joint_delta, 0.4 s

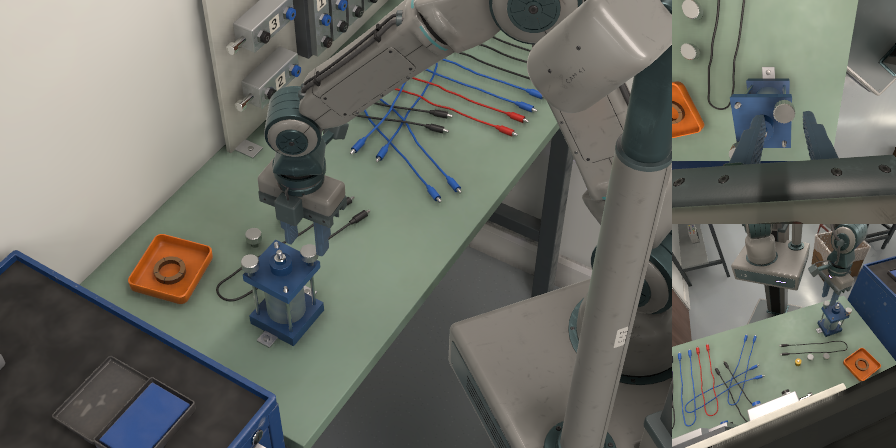R joints -31 24 27 112 -15 48 115, 333 364 167, 0 0 -100, -76 -66 0, 39. Torso joints 514. Base. Camera -678 629 1336, 65 -20 -74, -34 -94 -5

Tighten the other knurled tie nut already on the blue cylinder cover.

R564527608441447568060500 B500500500
